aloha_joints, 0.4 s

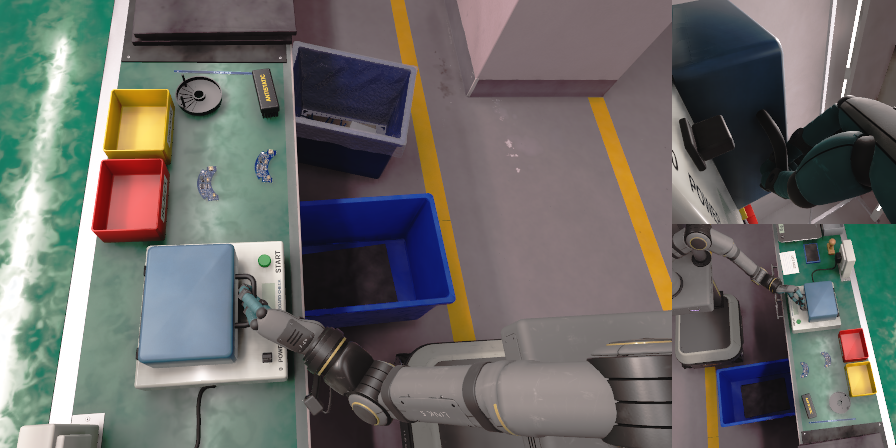R joints -93 55 -8 96 -136 65 142, 224 577 86, 71 45 -54, 15 65 74, 0, tips 13 36 104, 18 43 106, 4 51 106. Torso joints 471. Camera 48 527 745, 40 -11 -91, -7 -99 9
[-1.629, 0.951, -0.141, 1.684, -2.367, 1.129, 2.473, 0.00, 0.013, 0.036, 0.104, 0.018, 0.043, 0.106, 0.004, 0.051, 0.106, 0.471]

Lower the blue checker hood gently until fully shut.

[-1.629, 0.953, -0.138, 1.693, -2.363, 1.133, 2.476, 0.00, 0.013, 0.040, 0.102, 0.019, 0.041, 0.105, 0.004, 0.049, 0.105, 0.471]
